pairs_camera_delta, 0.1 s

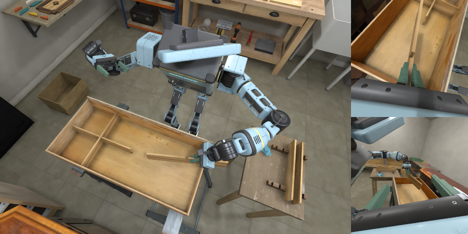R -291 -225 890, 73 62 -27, -58 36 -73, 110. L 85 210 886, -62 34 70, 11 -85 51, 9. Base. Camera 1093, 2 -51 -86

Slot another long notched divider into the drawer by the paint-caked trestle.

R: position x=+0 y=+0 z=+0 rotation rx=+0.0 ry=+0.0 rz=+0.0 | L: position x=-51 y=-2 z=+0 rotation rx=-0.1 ry=+3.3 rz=+5.6 grip=-9 | base forward=+0 left=+0 turn_left=+0.0
